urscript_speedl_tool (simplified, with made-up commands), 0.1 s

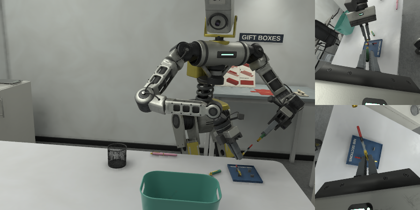R 336 455 1012, 50 85 -17, 32 -37 -87, 7. L 461 378 1086, -73 50 -46, 0 67 74, 10. Base. Camera 528, 1 25 97, 100 -3 0

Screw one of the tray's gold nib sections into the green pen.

right: speedl(in_tool([0.051, -0.005, -0.012, 0.00, 0.00, 0.00]), a=5)
right: rq_move(255)
left: speedl(in_tool([0.000, 0.000, 0.000, 0.00, 0.00, 0.00]), a=5)
left: rq_move(255)
set_base([0.000, 0.000, 0.00])
